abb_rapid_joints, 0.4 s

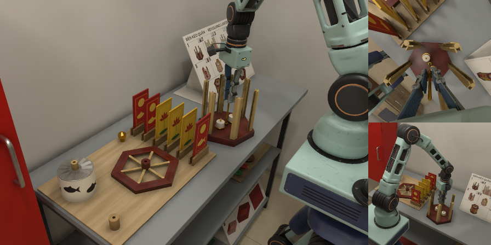R joints -1 25 -26 118 17 40 78, 423 -147 966, 0 1 -100, 92 -40 0, 15. Torso joints 405. Base. Camera -48 745 1501, 50 -67 -55, -79 -61 4
MoveAbsJ [-1.0,25.5,-25.8,117.8,17.5,40.4,77.7], vmax, fine, tool0;
g_MoveTo 14.6;
Set_torso [405.2];
Set_base [0.0,0.0,0.0];

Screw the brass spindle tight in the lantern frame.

MoveAbsJ [-10.8,28.4,-37.8,117.6,26.4,42.1,120.6], vmax, fine, tool0;
g_MoveTo 9.3;
Set_base [-0.2,-0.1,0.0];
